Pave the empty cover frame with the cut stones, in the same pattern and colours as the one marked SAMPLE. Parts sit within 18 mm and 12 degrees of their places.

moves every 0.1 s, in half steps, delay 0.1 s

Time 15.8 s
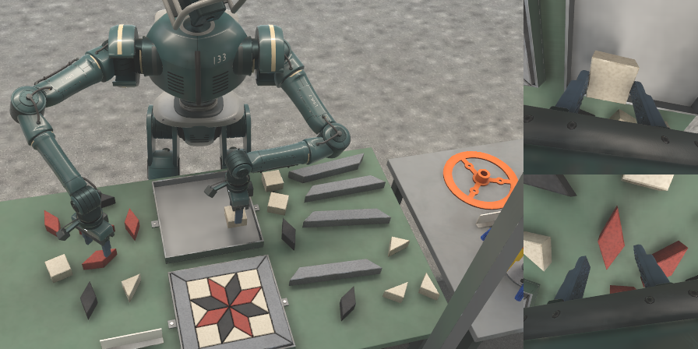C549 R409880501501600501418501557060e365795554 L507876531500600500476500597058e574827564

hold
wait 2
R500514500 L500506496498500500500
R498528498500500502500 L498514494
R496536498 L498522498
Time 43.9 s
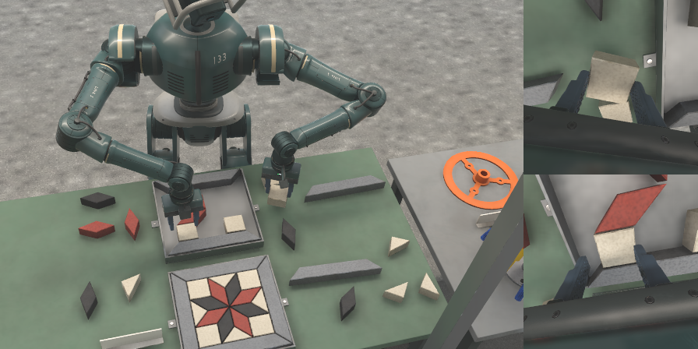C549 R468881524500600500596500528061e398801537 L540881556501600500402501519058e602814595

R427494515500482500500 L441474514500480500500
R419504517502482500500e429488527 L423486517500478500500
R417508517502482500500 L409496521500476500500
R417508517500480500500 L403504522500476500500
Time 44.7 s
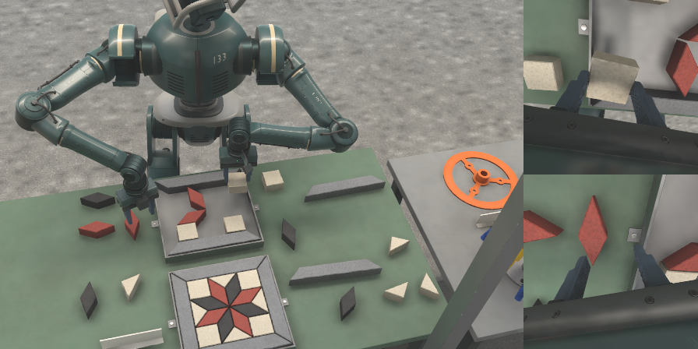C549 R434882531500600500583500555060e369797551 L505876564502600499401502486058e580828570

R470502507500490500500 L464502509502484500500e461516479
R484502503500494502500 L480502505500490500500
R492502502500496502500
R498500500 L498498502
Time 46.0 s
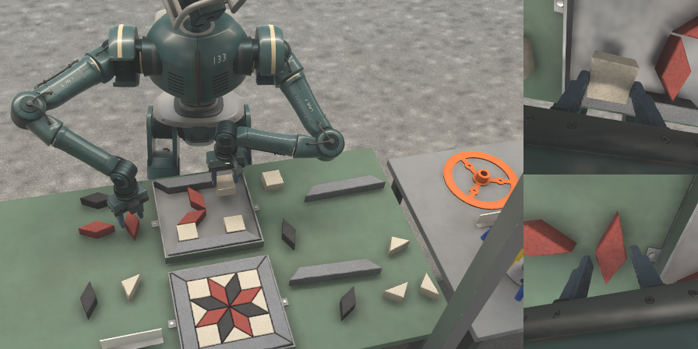C549 R428889532500600501579500561051e365800555 L497883565501600499403501476058e572835566

L500522502
L500514502
L500508502
hold
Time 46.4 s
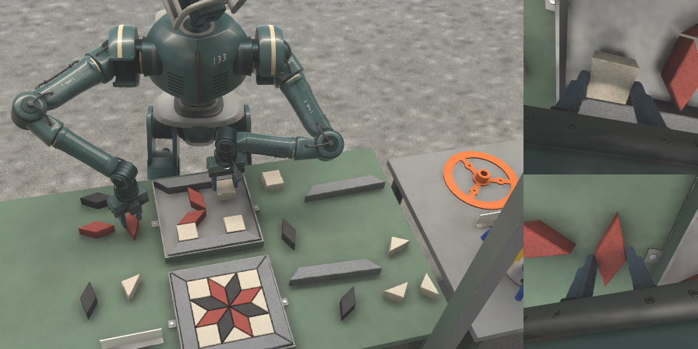C549 R428890532500600501579500561040e365800555 L498889566502600499403501476058e572837568

L500502500500500500510
L500502500500500500506
hold
hold
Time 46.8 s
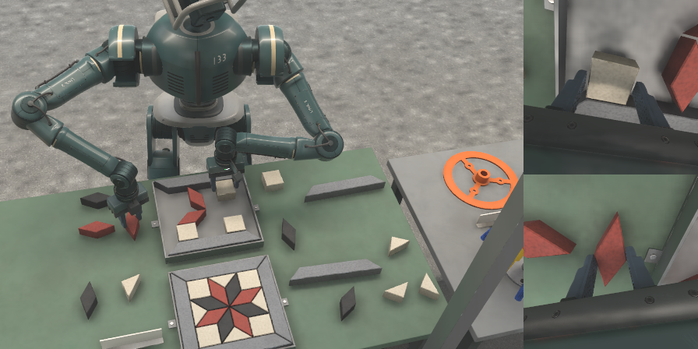C549 R428890532500600501579500561039e365800555 L498889566502600500403502476064e572837568

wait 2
R500486500 L500486500
R500468500 L502472498
R502450500 L508462492500502500500
R506440500 L519462485500504500497
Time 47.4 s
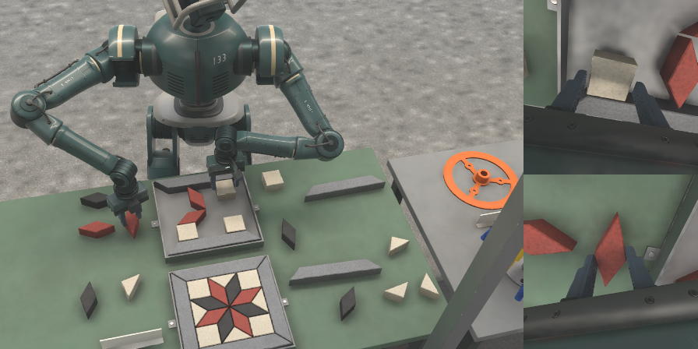C549 R428887532500600501579500561039e364799555 L498886566502600499403501476064e572836567

R522444501500496500500 L533470473500508500500
R536456501500492500500 L549480462500510500500
R558472502500488500500 L560492452500510500500
R576484501500486500500e560488454 L566500446500510500500
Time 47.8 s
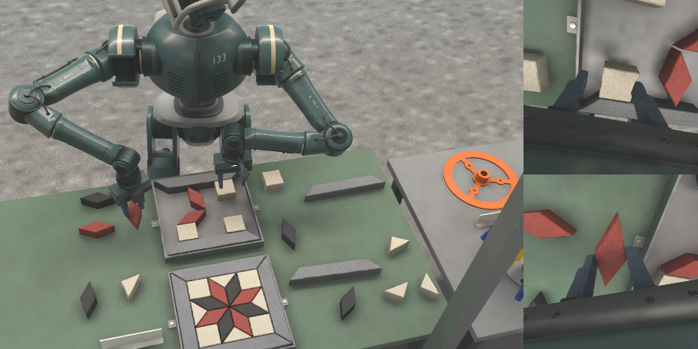C549 R432876532500600501577500564039e365794555 L505879560501600499402501481061e578830569

R590494501500486500500e574496449 L568504446500510500500
R598500502500486500500e584502449 L570504445500510500500
R598504504500486500500e588506455 L568506446500510500500
R600502502500486498500e593506461 L570506445500510500500
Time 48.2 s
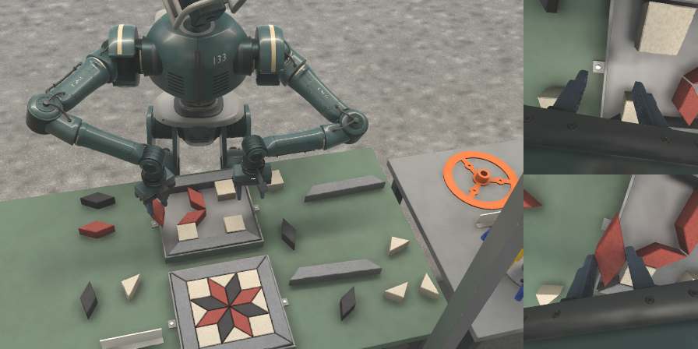C549 R450874533499600501570500571039e381794544 L519880548501600500401501488061e589823576

R600502502500486498500 L568506444500510500500
R600502502500484498500 L568506444498510500500
R594504503500484500500 L564506448500510500500
R584504503500486500500 L558506454500510500500
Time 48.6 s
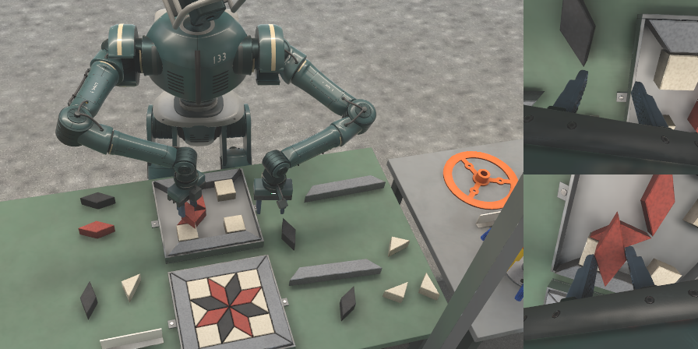C549 R473875533500600501561499579039e402796537 L535881536501600500400501496061e594819582

R570502503500488500500 L549504462498510498500
R556502502500488498500 L539502469498508498500
R536500501500492498500 L523502479500506500500
R520500499500496500500 L512502488500504500500
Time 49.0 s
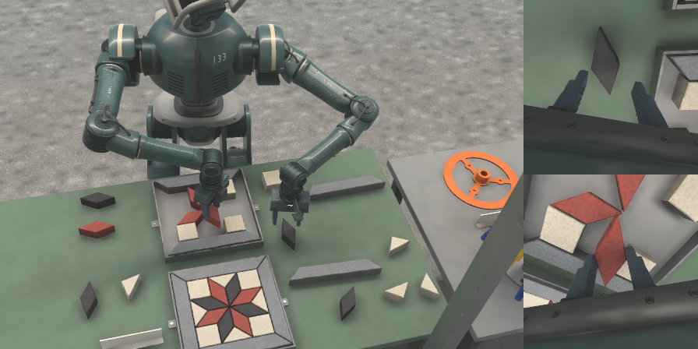C549 R489876534499600501553499585039e417798535 L546882528501600500400501503061e595817583

R508498500498498500500
R502498500 L502500500
hold
L500500500
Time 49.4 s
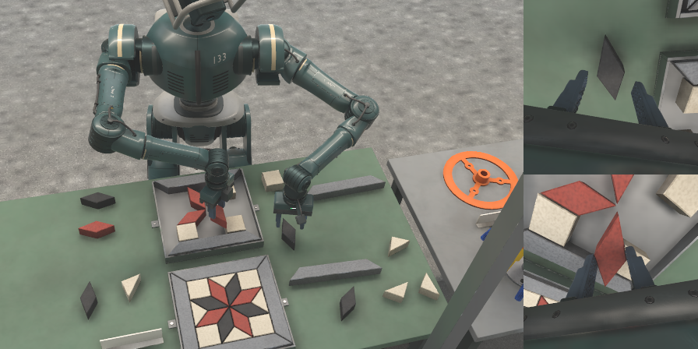C549 R491876534500600501551500586039e420799535 L548882526501600500400501505061e595817583

R500500500 L500502500
R500506500502500500500 L500512500
R500514500 L500522500
R500520500 L500528500
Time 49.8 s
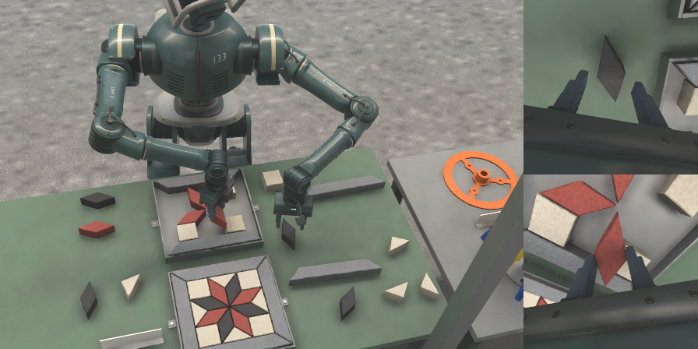C549 R491877534500600502551499586039e420799535 L548884526501600500400501505061e595817583

R500522500 L498528500500502500491
R500526500 L500522502
R502530502 L500512500500500500468
R504528502 L500506500
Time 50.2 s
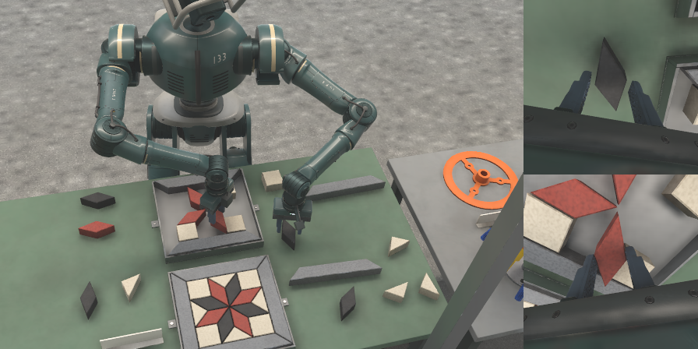C549 R492883534500600502551499586039e420802535 L548889526501600501400501506047e594820583

R504520500
R502514500
R500508500
R500504500
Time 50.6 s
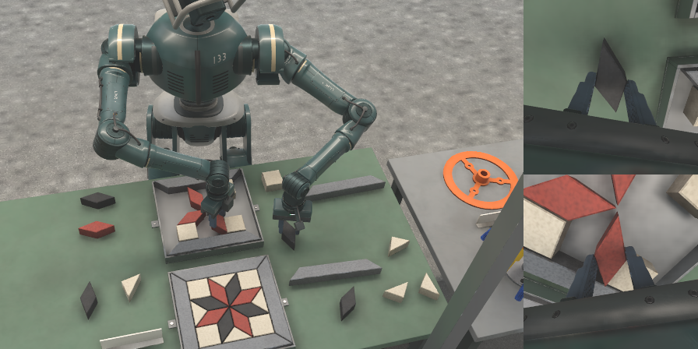C549 R492887534500600502551499586039e422805536 L548889526501600500400501506040e594820583

R500502500500500500510
R500500500500500500507
hold
hold
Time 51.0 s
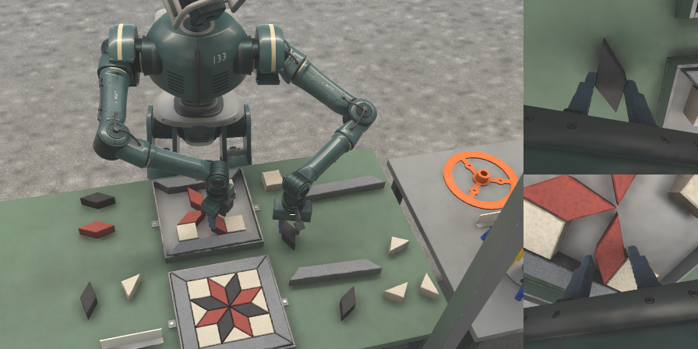C549 R492888534500600501551499586046e422806536 L548889526501600500400501506040e594820583

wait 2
R500488500 L500486500
R498474498500500500504 L500468500
R490468492500504500500 L498448498
R479468483500506500509 L494438502500498500500
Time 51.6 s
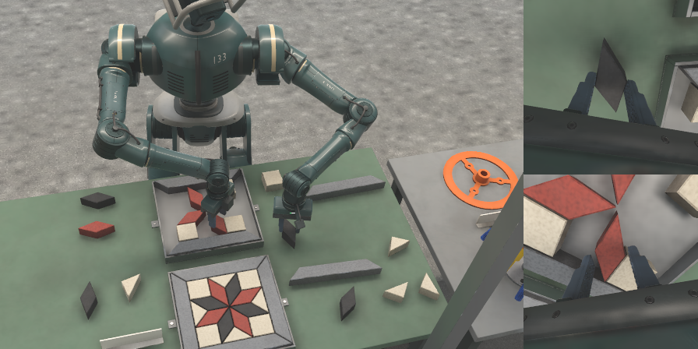C549 R492885533500600501551499586046e421804536 L548887526501600500400501506040e595819583

R459474470500510500500 L484444503500492500500
R444482456500512500505 L472458507500484500500
R432492445500512500500 L454472510500478500500e489494478
R422500439500514500500e438490506 L437484514500474500500e481500469
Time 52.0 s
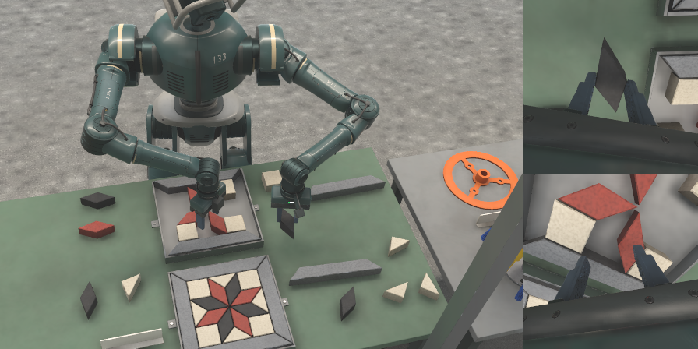C549 R484879527500600501557499582060e413801535 L544875527501600500400501499040e595816582

R418502437500514500500e440488508 L427494517500472500500
R420502437500512500500 L421498521500470500500
R418502437500512500500 L419502523500470500500
R418502437500514500500 L419502521500470500500
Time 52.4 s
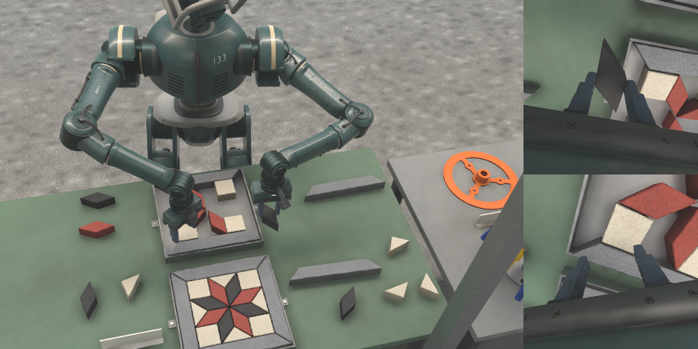C549 R469879515500600501564499577060e400799537 L531873530501600500402501481040e590818574

R418504437500514500500 L419502521502472502500
R420504437500512500500 L419500519500472502500
R420504437498512500500 L419502519500470500500
R420504437498514500500 L419502521500470500500
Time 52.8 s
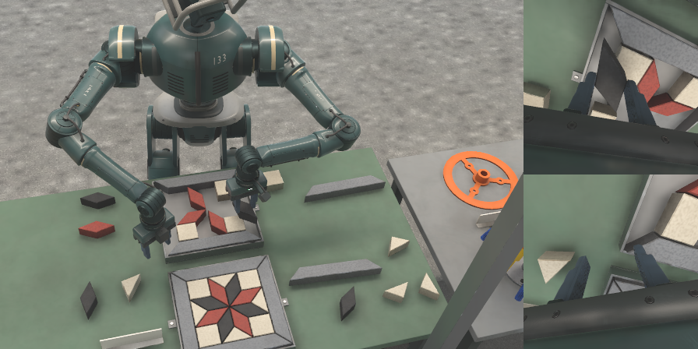C549 R449880499501600502572498569060e390800540 L511874535501600500410501457040e579822566

R418504437500514500500 L419502521500470500500
R418504437500514500500 L419502519500470500500
R420504437498512500500 L421502519500472502500
R420504437498512502500 L421502521500472502500
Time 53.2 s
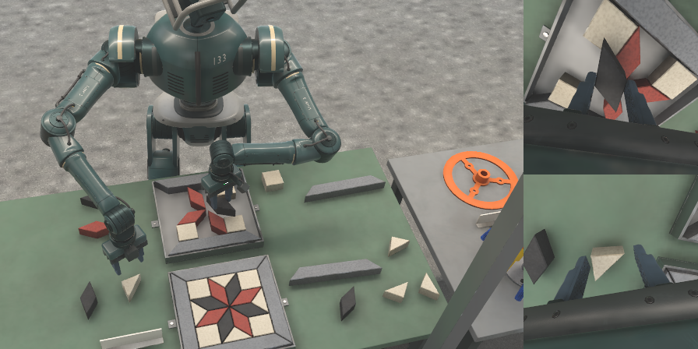C549 R431881485502600501579498561060e386803541 L493875540501600500422501438040e565827558

R426504441500514502500 L425502519500470500500e429510479
R432506445500514500500 L429502517500470500500
R442504454498512500500 L441502514500474500500
R453504464498510502500 L456502512500478500500
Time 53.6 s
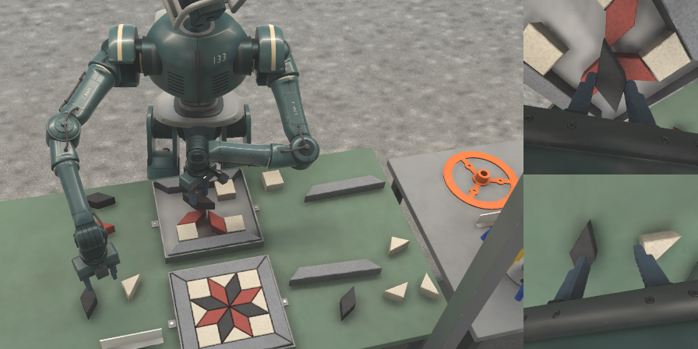C549 R415882472502600501585498553060e390806540 L476875544501600500437501422040e550831553

R471500475498508502500 L472500507500482502500
R484500487 L484498503500488502500
R492500494500502500500 L492498502
hold
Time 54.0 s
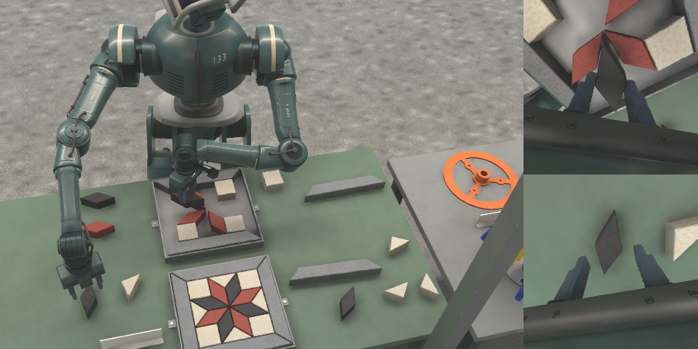C549 R407882466501600500588499548060e396809539 L469876546501600500449500414040e543832553

hold
hold
R500510500 L500506500
R500524500 L500514500
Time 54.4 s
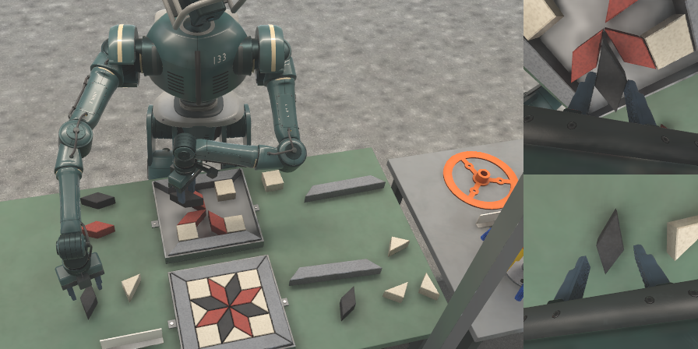C549 R407882466502600500588498547060e397809538 L469876546501600500449500414040e542833553

R500530500 L500520500
R502528500500502500491 L502522500
R500520500 L504528502
R500514500498500500469 L504530502
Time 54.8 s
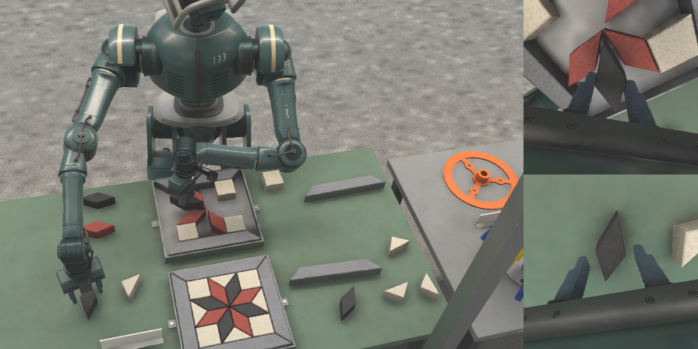C549 R407888466502600500588498547059e401813538 L469880546501600500449500414040e543834554

L504526500
L506522500
L504516500
L502508500
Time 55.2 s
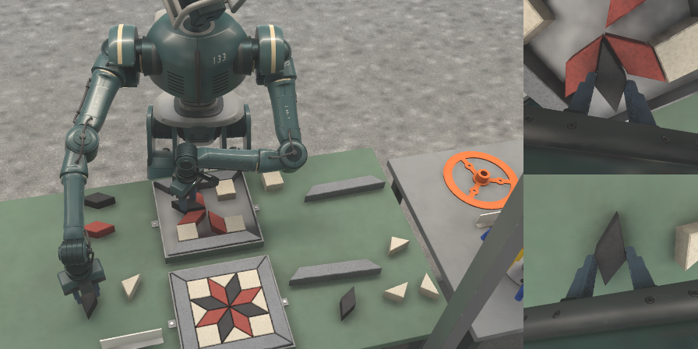C549 R407890466502600500588499547040e401814538 L470886546501600500449500414040e544837555

hold
L500500500500500498510
R500502500 L500500500500500498507
hold
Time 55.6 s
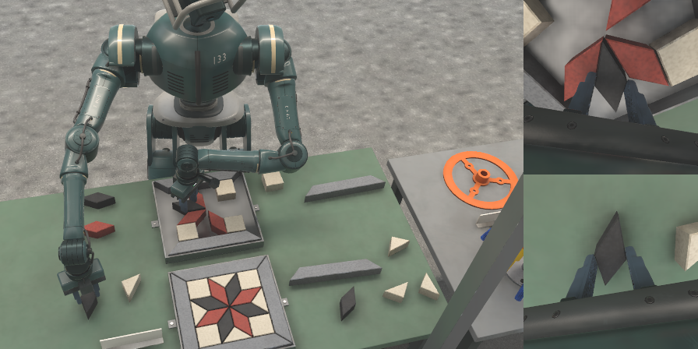C549 R407890466502600500588499547039e401814538 L470888546501600500449501414040e544837556

hold
hold
hold
R500486500 L500488500
R500468500 L502476500500500500503
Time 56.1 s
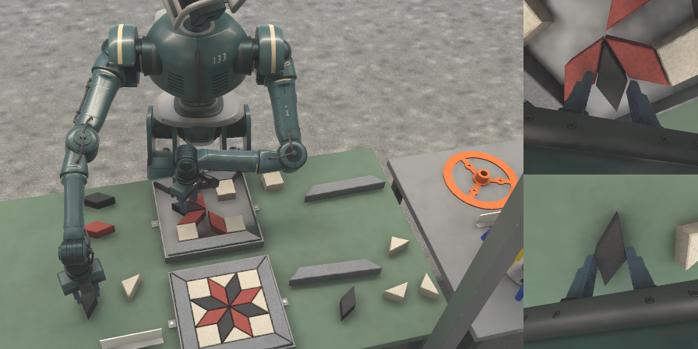C549 R407890466502600500588499547039e401814538 L470888546501600500449501414047e544837555

R502448500 L514468503500496500500
R506438504 L530468507500490500504
R514442513500502500500 L552474512500486500500
R525454521 L573482517500484500504
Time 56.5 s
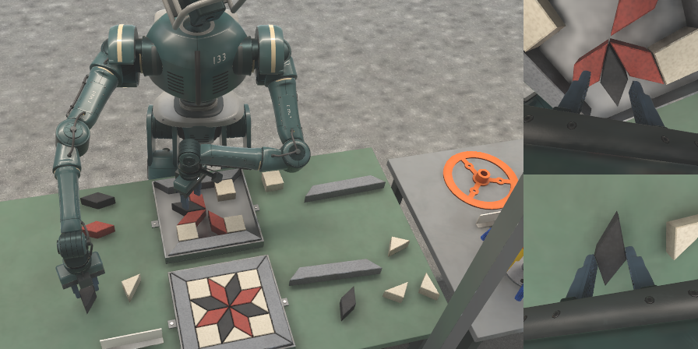C549 R408880467501600500588499547039e395808539 L473881547501600500452501412054e547835555

R539472535502504500500 L591492521500482500500
R552484546502506500500 L601498524500482500500
R562494554500506500500 L605502526500482500500
R568498557500506498500 L605502526500482500500
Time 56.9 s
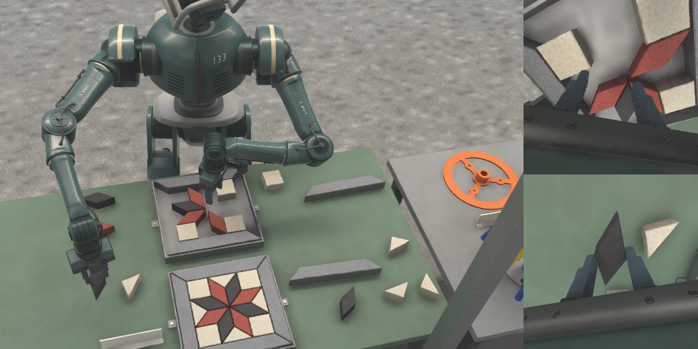C549 R416874474501600500590499544039e386801541 L492879551501600500464500407058e566834562

R570500561502506498500e490482504 L605504524502482498500
R570500561502506500500e498484500 L605504524502482498500
R570502559500506500500e504490498 L605504524500482500500
R570500559500506500500e508492496 L605504524500482500500
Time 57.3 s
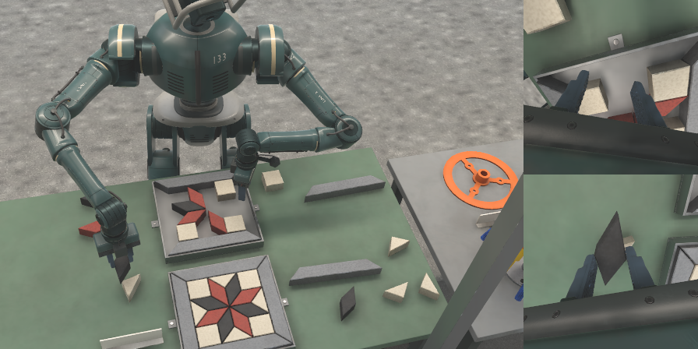C549 R431874487501600500592499540039e384798542 L516880556501600500477500403058e587829578

R570500561502506500500e514492495 L605502524500482500500
R570502561502506500500e522490491 L605502524500482500500
R568502559500506500500e526494489 L607504524500482498500
R570500559500504500500 L607504524500482498500
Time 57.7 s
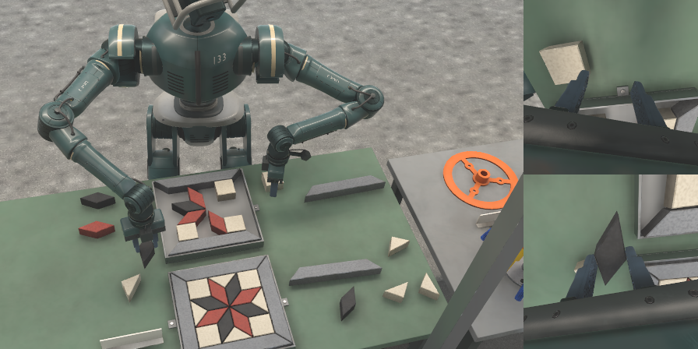C549 R446874500501600501594499535039e387796541 L539880562500600500491500400058e603817601

R568502561500506498500 L605504524500482500500
R570502561500506498500 L607504524500482500500
R570502561502506500500 L607504524500482500500
R568502557502506500500 L603506524500482500500
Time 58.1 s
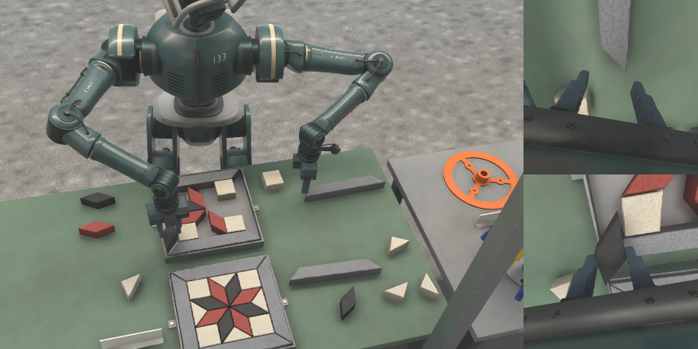C549 R461875514501600500595499531039e394796539 L563881567501600499505499400058e608801622

R566502554500506500500 L599504524500482498500
R560502552500504500500 L591504521500482498500e490468542
R548500544500504500500 L575504517500484500500
R539500533500504500500 L560502512500486500500
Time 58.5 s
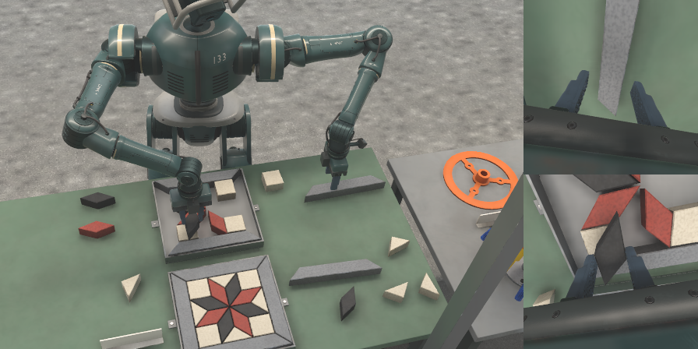C549 R475876526500600500596500527039e404797536 L585882572501600500518499402058e607790634

R525500521500504500500e528498497 L540500509500488500500
R514500513e516498499 L522502505
R506500504e504494500 L510502502
L502500502502498498500
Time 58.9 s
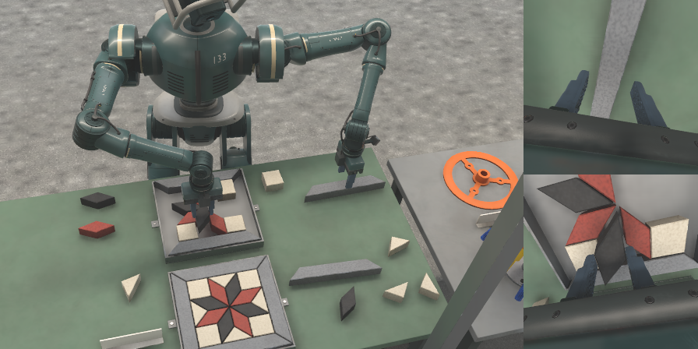C549 R481876531500600500597500525039e410797535 L594882574500600499526499404058e606787637

hold
L500498500500500500500
hold
hold
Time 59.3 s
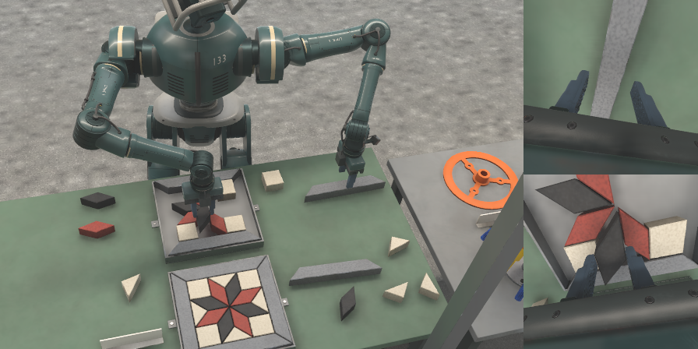C549 R482876531500600500597500525039e410796535 L595882575501600500527500404058e606788638

R500506502 L500512500
R502514502498500500500 L500524500
R502520500 L500530498
R500522500 L498528498500500500491
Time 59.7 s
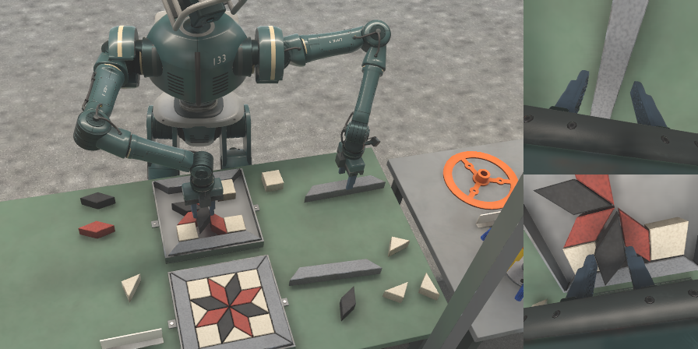C549 R482878531500600500597500525039e411797535 L595885575501600500527500404058e606789636

R498528500 L500520500
R498530502 L500514502500500500470
R498526502
R498522502 L500502500
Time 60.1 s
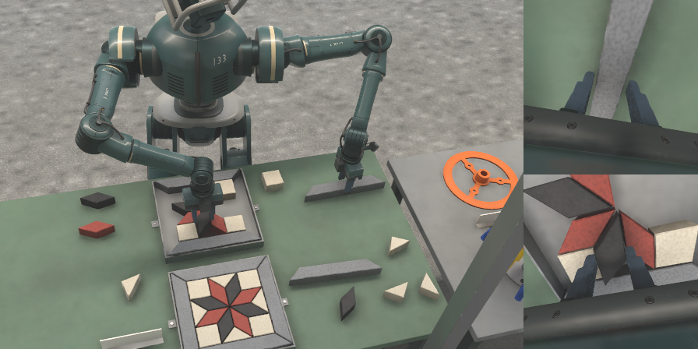C549 R481884531500600500597500525039e412801535 L595890574501600500527500404040e607791634

R498514500
R500508500
hold
R500500500500498500510
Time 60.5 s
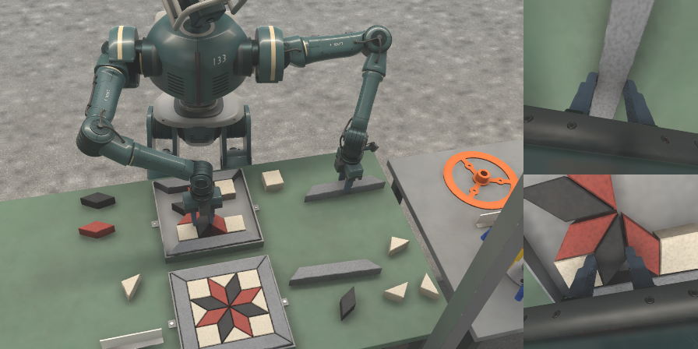C549 R481887532500600499597500525039e412803535 L595890574501600500527500404038e607791634

R500500500500498500507
hold
hold
hold
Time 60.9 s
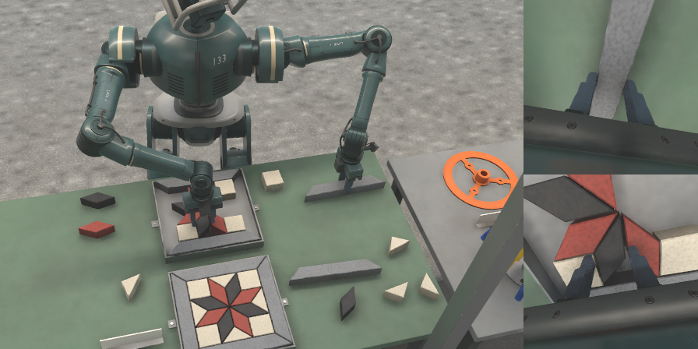C549 R481888532500600499597500526046e412803535 L595890574501600500527500404038e607791634

hold
R500488500 L500486500
R500476500500500500504 L500468500
R494466496500502500500 L496446498
R488466490500506500505 L490432498
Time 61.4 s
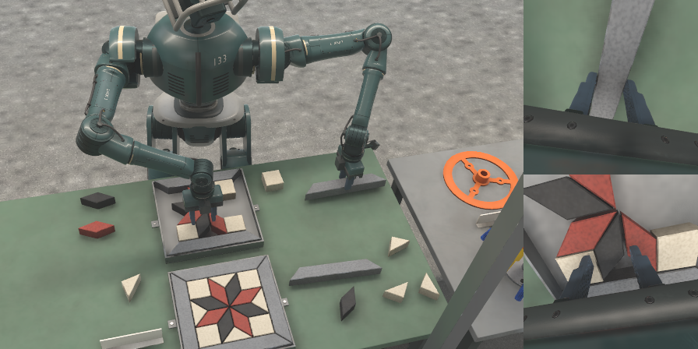C549 R481884531500600499597500526050e411801535 L595886575500600500527500404038e606790635

R481474481500508500500 L478436493500508500500
R475482473500510500504 L462450489498518500500
R469492467500510500500 L439470482498526500500
R465500465500510500500 L419482477500532500500
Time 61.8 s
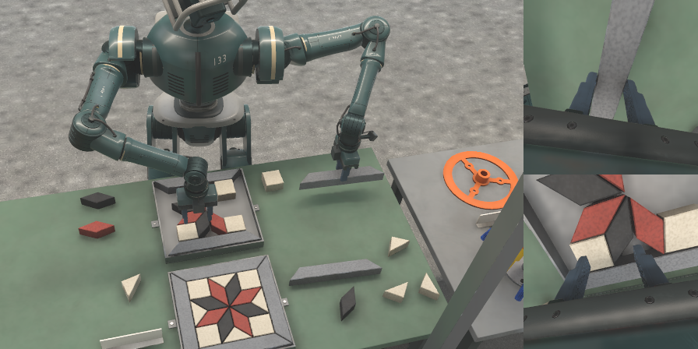C549 R477879527500600499598500519059e407798536 L588874573501600500518499402038e605786639

R463502463500510500500 L403490474500532500500
R463502463500510500500 L397494472500532500500
R463502461500510500500 L391496472500532502500
R465502463502510500500 L393498472500532502500
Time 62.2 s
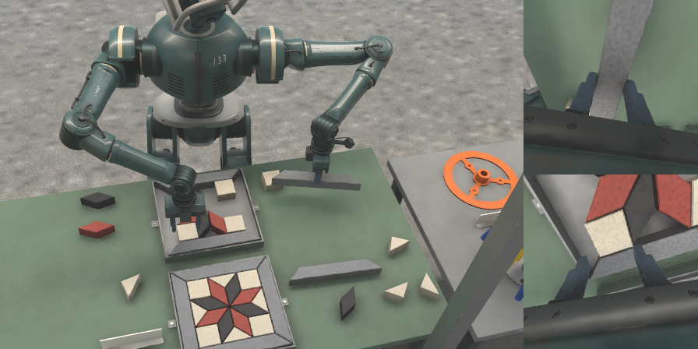C549 R469879518500600500599500512059e401798537 L567873567502600500493500400038e608796628

R465502463500510500500 L393498470500532502500
R463502463500512500500 L391496470500532502500e474574389
R463504463500510500500 L393496470500532502500
R463502461500510500500 L393496472500532502500
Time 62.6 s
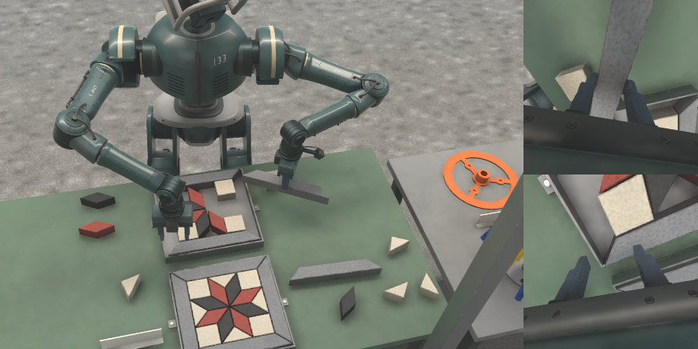C549 R462880511500600500600500504059e396799538 L546874561501600500472500404038e605814606

R465502463500510500500 L391498472500532502500
R465502463500510500500 L391498472498532502500
R463502463500510500500 L393498472498532502500
R463502463500510500500 L391496472500534502500
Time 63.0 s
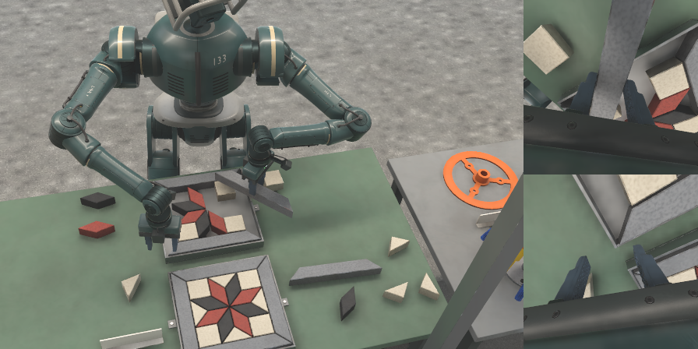C549 R453880501500600501600500496059e393800539 L519875554501600500447500415038e591827582

R463504463500512500500 L391496472500534500500
R465504463500512500500 L393496472500532500500e401510424
R465504463500510500500e500500500 L391496472500532502500e400502434
R465502463500510500500 L393496472500532502500e400498446
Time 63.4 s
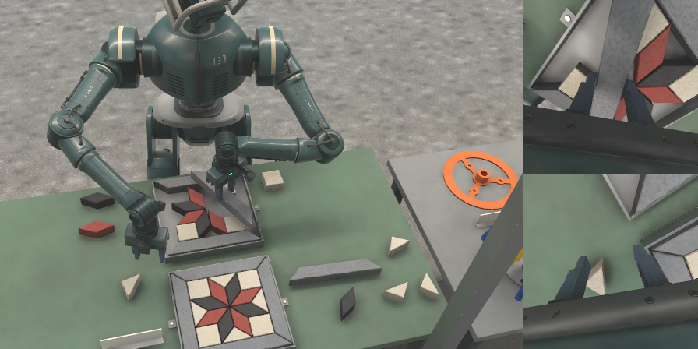C549 R446881493501600501599499487059e392801539 L495875547501600500427501432038e570833563

R465502463498510500500 L391498472500532502500e396494454
R465504463500510500500 L393498472500532502500
R465504465500510500500 L399496472498532502500
R471502469500510500500 L407496475498530502500
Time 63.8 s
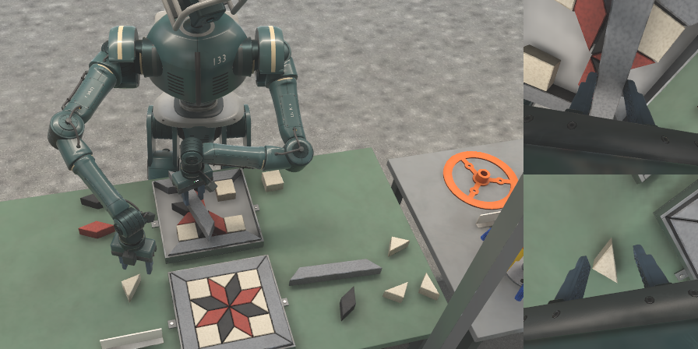C549 R438882484501600501598499479059e392802539 L471876541501600500412501452038e547832553

R477502475500510500500 L423496481500528502500
R481502479498508500500 L440496486500526502500
R489500486498506500500 L462494489500518502500
R494500492 L478494493500512500500
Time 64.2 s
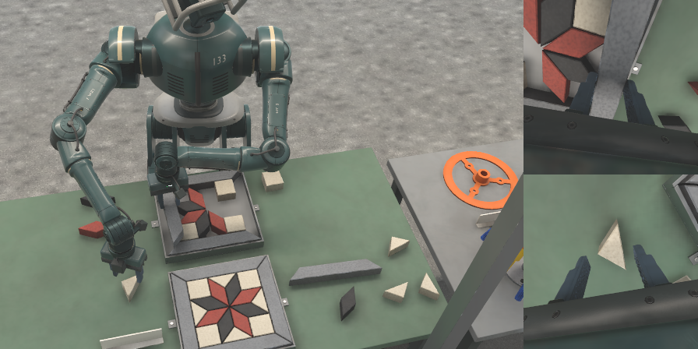C549 R433883479501600501596499473059e393804539 L456876537501600500404501472038e530829550

R498500496 L490494498
hold
hold
hold
hold
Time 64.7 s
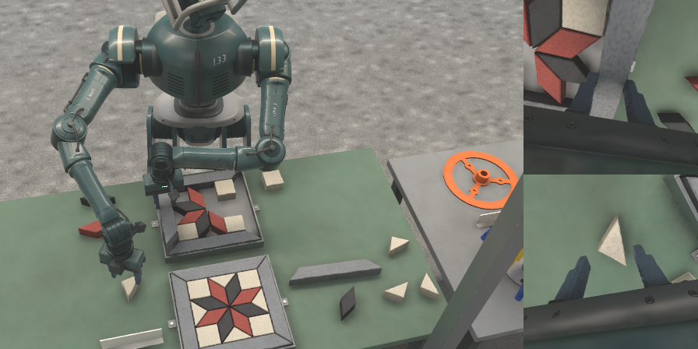C549 R432883478501600500596499472059e394804539 L454876536501600500403501475038e527828549

R500510500 L500504500
R500522500 L500512500
R500530502 L500518500
R500528502500502502491 L500520500
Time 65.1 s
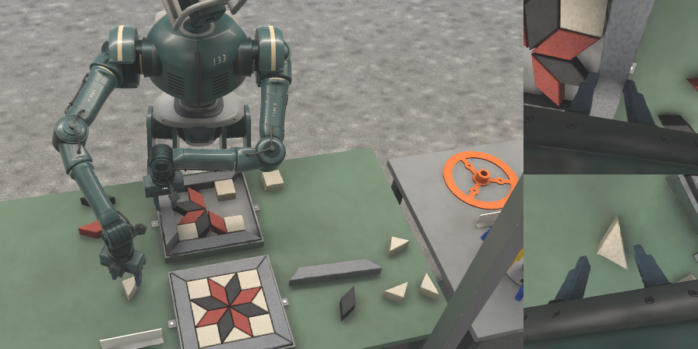C549 R432886478501600500596499472059e394806539 L454878536501600500403501475038e527829550

R500520500 L500526500
R500512500500500500472 L500530498
R500506500 L500526500
L498518502
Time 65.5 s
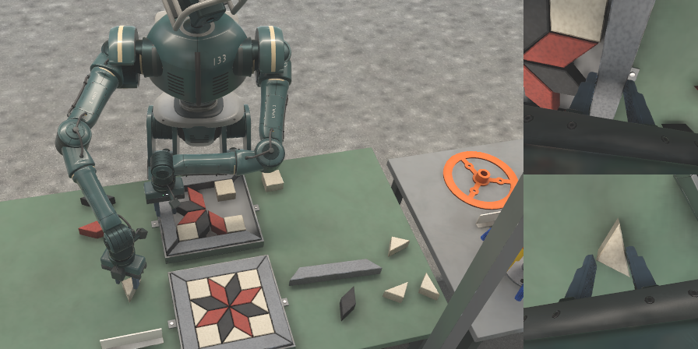C549 R432890478501600501596500472042e396808538 L454885536501600500403501475038e527832551

L498512500
L500504500
L500498500
L500502500500500500510
